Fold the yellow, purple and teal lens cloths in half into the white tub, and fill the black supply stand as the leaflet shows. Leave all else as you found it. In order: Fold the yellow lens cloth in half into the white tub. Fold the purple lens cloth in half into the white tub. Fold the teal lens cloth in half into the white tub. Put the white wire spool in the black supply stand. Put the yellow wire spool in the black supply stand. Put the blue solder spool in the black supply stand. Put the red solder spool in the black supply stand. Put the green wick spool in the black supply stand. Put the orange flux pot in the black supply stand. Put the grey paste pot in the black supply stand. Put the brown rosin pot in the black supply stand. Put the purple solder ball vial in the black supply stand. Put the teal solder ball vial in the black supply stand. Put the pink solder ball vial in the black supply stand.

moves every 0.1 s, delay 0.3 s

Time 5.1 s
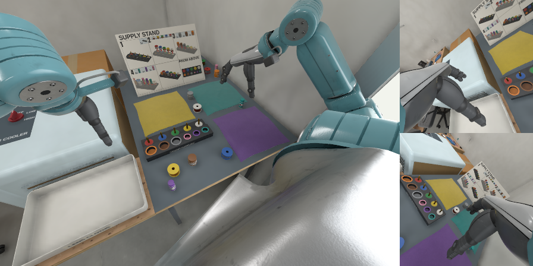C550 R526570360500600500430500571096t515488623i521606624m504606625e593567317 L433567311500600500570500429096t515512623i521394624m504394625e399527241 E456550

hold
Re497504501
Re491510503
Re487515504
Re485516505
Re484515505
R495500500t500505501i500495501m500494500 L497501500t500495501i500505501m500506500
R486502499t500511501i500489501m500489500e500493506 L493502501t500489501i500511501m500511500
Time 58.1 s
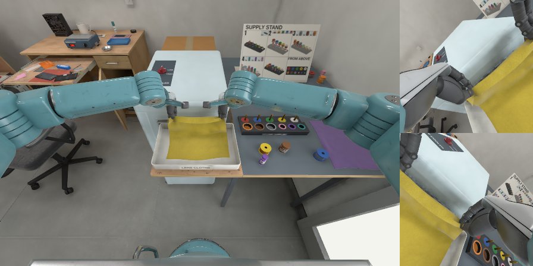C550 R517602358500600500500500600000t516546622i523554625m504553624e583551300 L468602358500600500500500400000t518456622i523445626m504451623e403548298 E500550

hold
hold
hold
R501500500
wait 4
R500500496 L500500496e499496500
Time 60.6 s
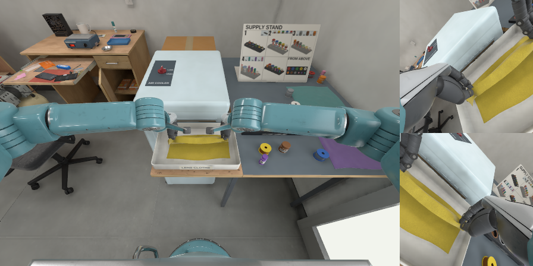C550 R519612337500600493500507600000t516546622i523554625m504553624e590556296 L470612338500600494500494400000t518456622i523445626m504451623e399553295 E500550

R500513489 L500513490
R500511491499500500500 L501512492499500500500
R500510493499500500500 L500510493499500500500
R500508495 L500507495499500500500
R500505497499500500500 L500505497
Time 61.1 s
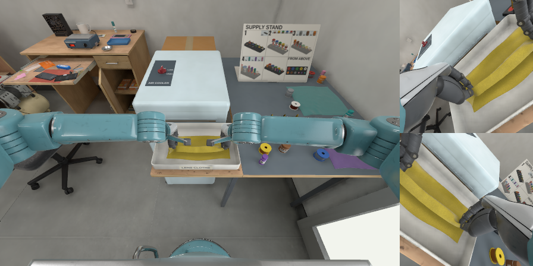C550 R519619331500600491500509600000t516546622i523554625m504553624e591560294 L470619332500600491500491400000t518455622i523445626m504451623e399556294 E500550

R500502498 L500503498
hold
hold
hold
R500501498 L500501499
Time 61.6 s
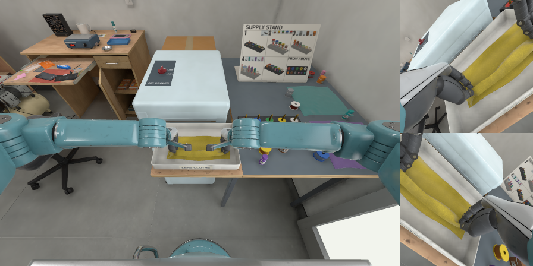C550 R519621330500599490500510599000t516546622i523554625m504553624e591561293 L470621330500600490500490400000t518455622i523445626m504451623e399557294 E500550

R500501497 L500501498
R501502496 L500501497
R501501496 L500501496
hold
R500500499
hold
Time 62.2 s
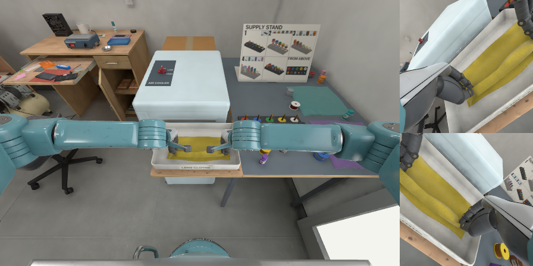C550 R520621328500599490500510599000t516546622i523554625m504553624e592561293 L470621329500600490500490400000t518455622i523445626m504451623e399558293 E500550

hold
Rt502514493i497487494m501496498 Lt500485493i497515493m500502499
Rt501499499i498500498m501506500 Lt499500499i498502498m500491502
Rt500481502i499514500m500516501 Lt498518502i499487500m500481502
Rt500474503i500519501m500519502 Lt498525503i499483500
Rt500475503i500519501m500516501 Lt498525502i499482500m500482501
Rt500487501i500510500m500508500 Lt499513501i499491500m500490501
Ri500503500m500502500
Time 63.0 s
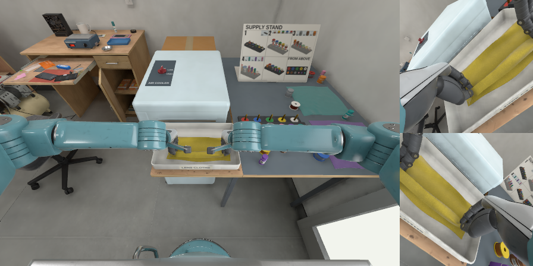C550 R520621328500599490500510599018t515532623i521565625m504566625e592562293 L470621329500600490500490400017t516468624i522435625m504436625e399558293 E500550

Lt500500501m500499500
Ri500499500 Lt500499500
hold
Rt500501500
hold
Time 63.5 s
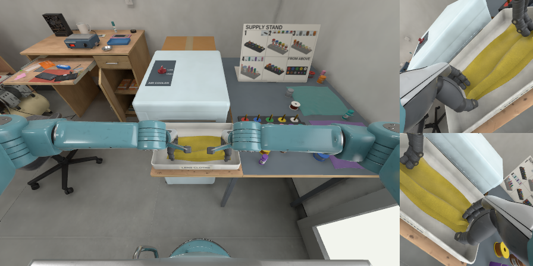C550 R520621328500599490500510599039t515520624i521573625m504574625e592562293 L470621329500600490500490400039t515480624i521426625m504426625e399558293 E500550

hold
R500493500502500500500 L500493500501500500500
R500485500503500500500 L500485500503500500500
R500477501504500500500 L500477501504500500500
R500472502504500500500e501485504 L500472502504500500500e497484503
R500469503504500500500 L500469503504500500500
R500470503503500499500 L500470502503500500500
R500474503502500499500 L500474502502500500500
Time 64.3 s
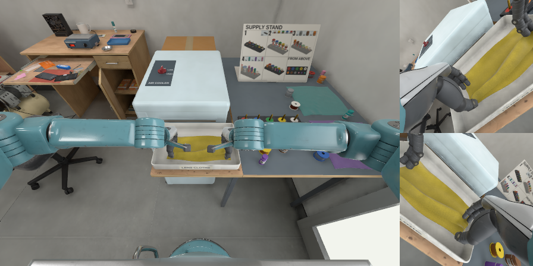C550 R520614328500600495500505600038t515520624i521573625m504574625e593558294 L470614329500600495500495400039t515480624i521426625m504426625e398554294 E500550

R500478504502500500500 L500479503502500500500
R500484503 L500484503
R500488503 L500488502
hold
R500498501
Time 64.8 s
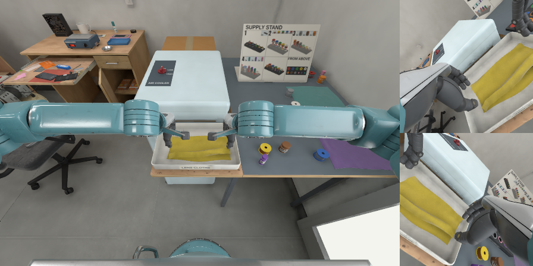C550 R520599330500600500500500600038t515520624i521573625m504574625e593552295 L470599331500600500500500400039t515480624i521426625m504426625e397548295 E500550

L500500500
hold
Rt500503500i500497500m500497500 Lt500497500i500503500m500503500
R499502500t500508500i500492500m500491500 L501502499t500492500i500508500m500509500
R499505501t500512500i500488500m500488500 L501505498t500488500i500512500m500512500
R498508501t500511500i500488500m500488500 L502508497t500488500i500512500m500512500
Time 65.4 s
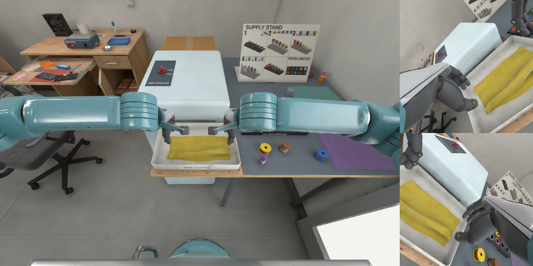C550 R520598331500600500500500600036t516522624i521572625m504572625e593551296 L470598331500600500500500400036t515479624i521428625m504428625e397547295 E500550

R498509501t500502499i500498499m500498499 L502509496t500497499i500502499m500501499
R498510501t500510497i499493498m500496498 L502510496t501489497i500507498m500504499
R498510502t499503500i500498500m500498500 L502510496t500497500i500503500m500502500
R498510502t500505499i500496500m500497500e498502501 L502510496t500494498i500505499m500504499e502502501
R498510501t501511497i500492498m500495499 L502510497t501488496i499509497m500505498
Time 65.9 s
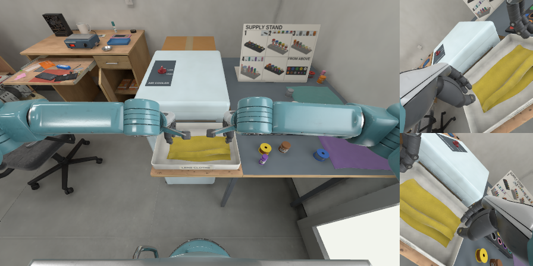C550 R519602331500600499500501600014t516532624i521561625m504562625e592553296 L471602330500600500500500400014t515467624i521438625m504438625e398550295 E500550

R498510501t500498500i500501500m500501500 L501510498t500502500i500499500m500500501
R499511501t500504499i500497499m500498499 L501511497t500496499i500503500m500502500
R499511501t499494503i500504502m500501501 L501511498t499507503i501496502m500498501
R500511500t500501500i500499500m500499500 L501511499t500502501i500499501m500501500
R500511500t501508497i499495498m500497499 L501511499t501494499i500503499m500503499
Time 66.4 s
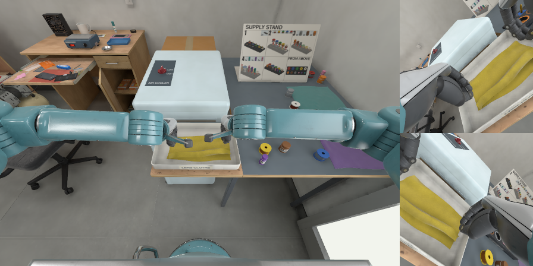C550 R518608332500600499500501600003t515539622i521556624m504558624e591555296 L472608328500600500500500400001t516460622i521445624m504443625e398552295 E500550

R500511500t500498501i500501501m500501501 L500511499t500503501i500498501m500499501
R499511500i500503501 L500510500
R500511500 L500511500
R500511500m500501500 L500511500i500499500m500499500
R500511500 L500511500
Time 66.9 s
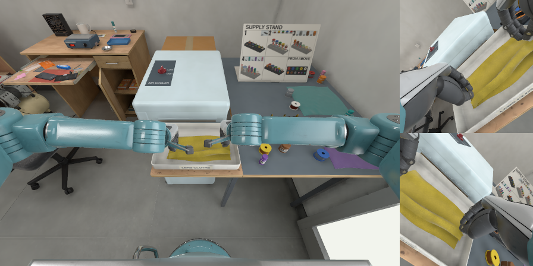C550 R518614332500600499500501600005t515537624i521557625m504558625e590559295 L472613327500600500500500400006t515463624i521442626m504442625e399555294 E500550

R500511500t500499500 L500511500
R500510500 L500511499
R500510499e499502499 L500511499
R500510498e499502499 L500510499
R500508497e500503499 L500508499
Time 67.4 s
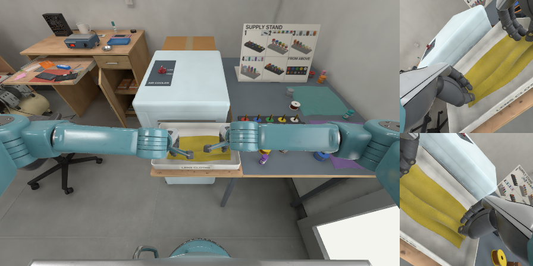C550 R518619332500600500500500600008t515535625i521558625m504559625e590562294 L472619327500600500500500400008t515465624i521442625m504441625e399559293 E500550

R500506496 L500505499
R500503496 L500503499
R500502496 L500502498
R500501496 L500501498
R500501497
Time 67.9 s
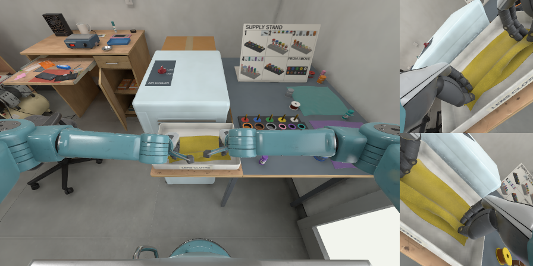C550 R518623331500600500500500600008t515535625i521558625m504559625e590563293 L472623327500600500500500400008t515465624i521442625m504441625e400561293 E500550

L500500499
R500500499
hold
hold
R500491500t500497500i500503500m500503500 L500491501t500503500i500497500m500497500e500492503
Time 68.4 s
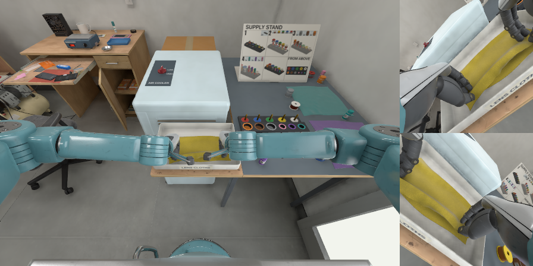C550 R518623329500600500500500600008t515535624i521558625m504559625e590563293 L472623326500600500500500400008t515465624i521442625m504441625e400561293 E500550

R500480501t500492500i500509500m500508500 L500480501t500509500i500491500m500491500e499486504
R500469503t500486500i500514500m500513500 L499470502500499500500t500514500i500486500m500486500e498483504
R499463505500499500500t500487500i500513500m500512500 L499465503500498500500t500512500i500488500m500488500e498482504
R496461510500497500500 L499465504500496500500t500508500i500492500
R493463515500495500500 L499468504500493500500
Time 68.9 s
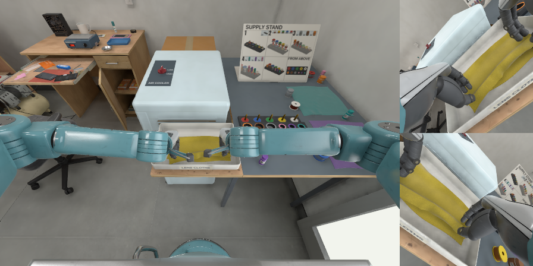C550 R518615330500600500500500600022t515528625i521566625m504566625e590560294 L472615327500600500501500400023t515472624i521434625m504434625e399556294 E500550

R490466520500494500500 L498471505500490500500
R488470524500493500500 L497474507500488501500
R488476528500492500500 L496478508500487501500
R487482531500492500500e488486508 L496480508500486500500
R486486534501492500500e484487509 L496483509500486500500
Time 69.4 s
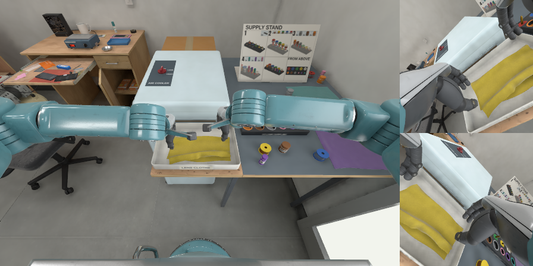C550 R513595340500600500489500599039t515520624i521574625m504573625e588550298 L470598330500600500517500402038t515480624i521426625m504427625e401549297 E500550

R485489536501491500500 L496485509500487500500e509489506
R485492537500491500500 L496488509500488500500e508485505
R485493537500492500500 L495490509500488500500e506483504
R486495533501493501500 L496493509500489500500e507485504
R489498527501494501500 L496496507500491500500e506489503
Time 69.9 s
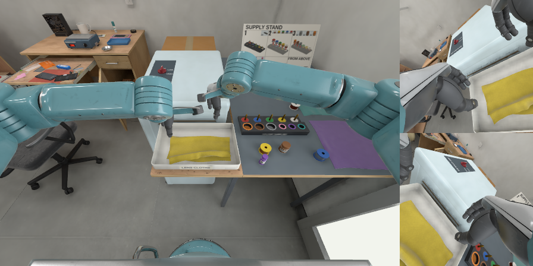C550 R505589359501600499474501597039t515520624i521574625m504573625e579544303 L468590334500600500541500409038t515480624i521426625m504427625e405544300 E500550

R492499521501496500500 L498498505500494500500e504491502
R494500515501497500500 L498499504500496500500e503493501
R497500507 Le502496501
L500500501500499500500
R500500500
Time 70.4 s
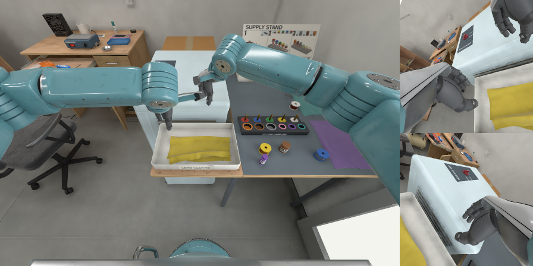C550 R500588370500600500465500594039t515520624i521574625m504573625e569543305 L467588337500600500552500415038t515480624i521426625m504427625e408538301 E500550

L500499500
hold
B501498495
B503494485
B505490474
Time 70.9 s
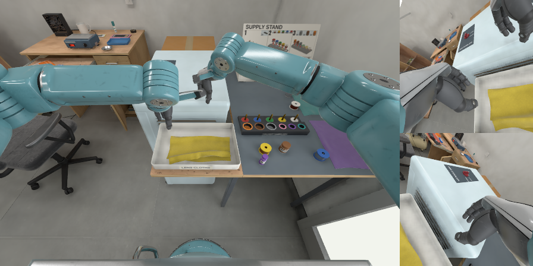C550 R500587370500600500466500594039t515520624i521574625m504573625e568543305 L467587337500600500553500415038t515480624i521426625m504427625e408537301 E500550

B507487464
B509483454
B510480446
B511477439
B511475433
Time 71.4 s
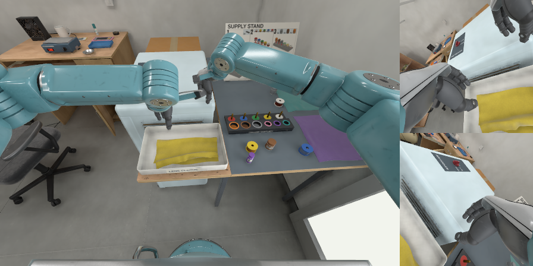C550 R500587370500600500466500594039t515520624i521574625m504573625e569543306 L467587337500600500552500415038t515480624i521426625m504427625e409537301 E500550

B512474428
B513472425
B513471424
B513471423
B513472424
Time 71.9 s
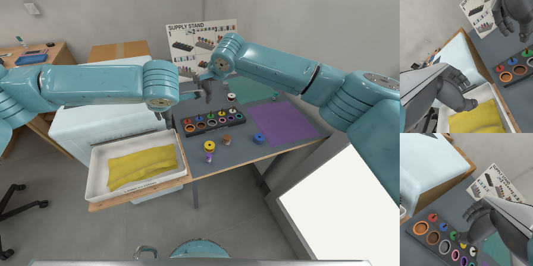C550 R500587370500600500466500594039t515520624i521574625m504573625e564543307 L467587337500600500553500415038t515480624i521426625m504427625e404537298 E500550

B512473427
B512475432
B511477437
B510480444
B508482452
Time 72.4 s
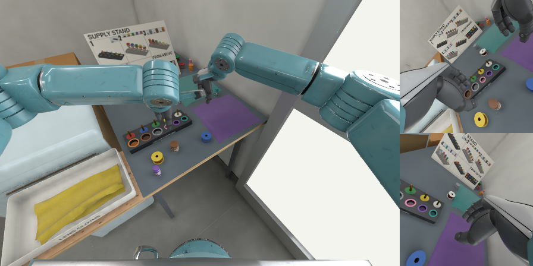C550 R500587370500600500466500594039t515520624i521574625m504573625e565543306 L467587337500600500553500415038t515480624i521426625m504427625e405537298 E500550

B507486461
B506489471
R499500500 B504493481
B501497491
hold
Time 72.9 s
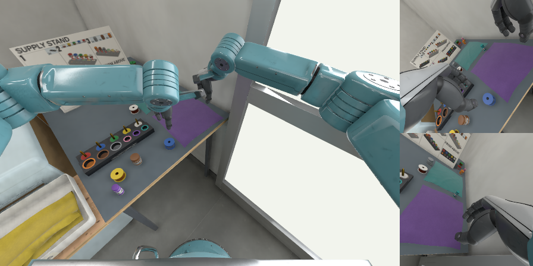C550 R500587370500600500465500594039t515520624i521574625m504573625e568543305 L466587337500600500553500415038t515480624i521426625m504427625e408537301 E500550

hold
hold
hold
hold
hold
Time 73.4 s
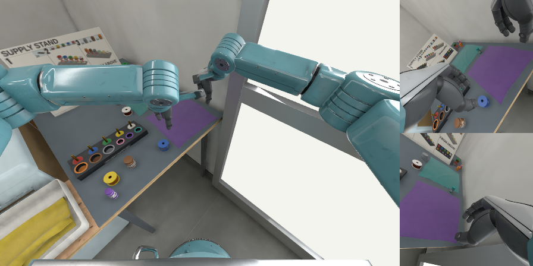C550 R500587370500600500466500594039t515520624i521574625m504573625e569543305 L467587337500600500553500415038t515480624i521426625m504427625e408537301 E500550

hold
R502505503 L502505503
R505511506 L505510506
R507517509 L508517509
R508521511 L510522510
R508524511 L509524510
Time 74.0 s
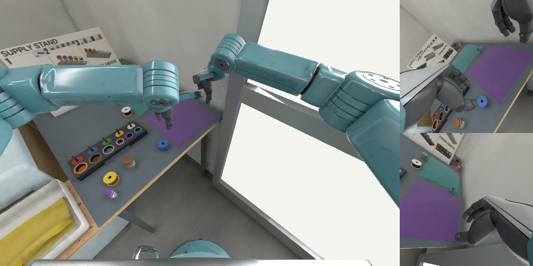C550 R501589371500600500466500594039t515520624i521574625m504573625e568544305 L467589338500600500553500415038t515480624i521426625m504427625e409538302 E500550

R508525510 L508524510
R506526508 L507525508
R505526507 L506527506e509512501
R505526505 L505527505e508511501
R504526504 L504526504e508512500
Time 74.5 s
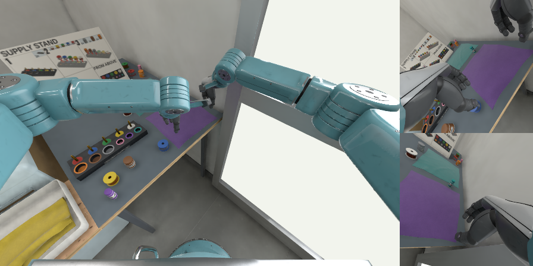C550 R505601377500600500466500594039t515520624i521574625m504573625e567550305 L472601343500600500553500415038t515480624i521426625m504427625e415545303 E500550

R503523503 L503523503
R501519502 L501519502
R500514501 L500514501
R501510501 L500509501
R501505500 L501505500
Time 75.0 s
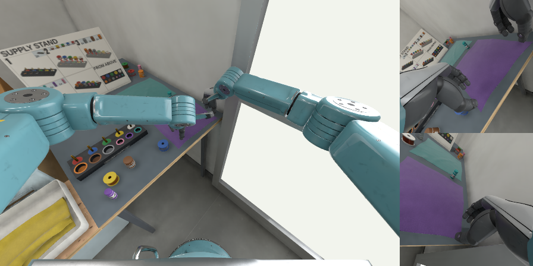C550 R507615379500600500466500594039t515520624i521574625m504573625e564557304 L474615346500600500553500415038t515480624i521426625m504427625e419551303 E500550

hold
hold
hold
R500503501 L500502500
R500506501 L500505500
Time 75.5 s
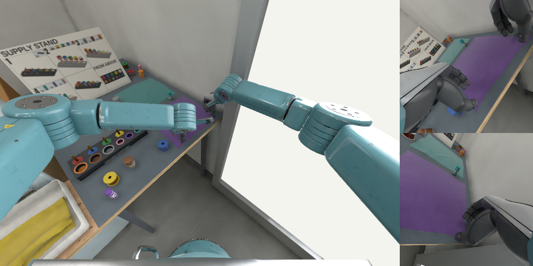C550 R507618379500600500466500594039t515520624i521574625m504573625e564558303 L474618346500600500552500415038t515480624i521426625m504427625e419553303 E500550

R500508500 L500508500
R500509499 L500509500
R500509499 L500509500
R500509500501499500500 L500509499501499501500
R500508500 L500509499
R500508500 L501508500500500500500
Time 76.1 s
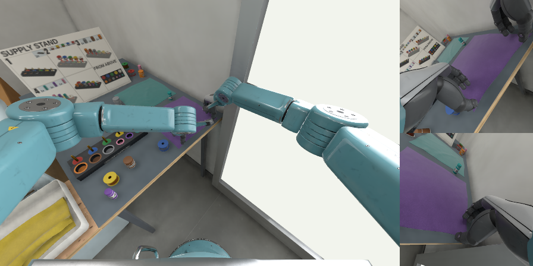C550 R507621379500600500466500594039t515520624i521574625m504573625e563560303 L474621346500600500553500415038t515480624i521426625m504427625e420555302 E500550

R500506500 L501506500
R500504500 L500504500
hold
hold
Rt500506500i500496500m500496500 Lt500495500i500504500m500505500
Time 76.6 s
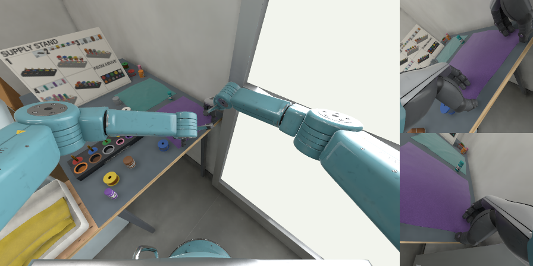C550 R507625380500600501465499594039t515520624i521574625m504573625e562562302 L474625346500600501553501415038t515480624i521426625m504427625e421557302 E500550

hold
Ri500496500m500495500 Li500504500
R500504500t501507499i500496500m500495500 Lt500494500i500505500m500505500
Ri500496500m500495500 Li500505500m500505500
Ri500496500m500495500 Lt500494500m500505500
Rt501505500i500496500m500495500 Lt501492499i500507499m500505500
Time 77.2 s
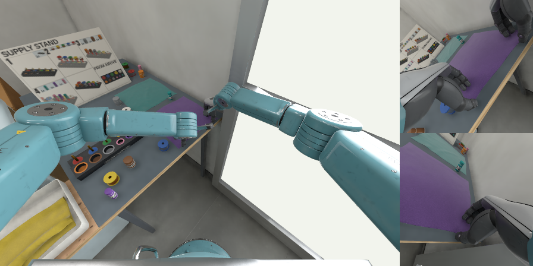C550 R507624379500600501465499594032t514521625i521568625m504569625e562562303 L474624346500600501553501415033t515479625i521429626m504432625e421557302 E500550

Ri500496500m500498500 Lm500505500
Rt500503500i500496500m501500500 Lt501491499i500506500m500505500
Rt500504500i500496500 Li500504500m500505500
Rt500505500i500496500 Lt500493500i500504500m500505500
Ri500496500 Lt500494500i500505500m500500499
